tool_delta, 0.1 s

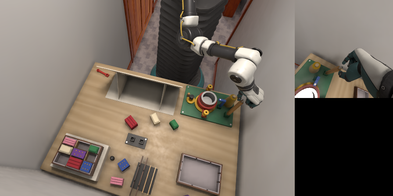R 440 727 343, 0 100 0, 94 0 -34, 14, tips 15 26 124, 15 67 126, 7 43 74, -10 41 66, -21 39 60. Base. Camera 953, 0 90 44, 100 1 0

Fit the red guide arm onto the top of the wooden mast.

R500500482500500500499t500500500i500500500m500500500l500500500 B500500500
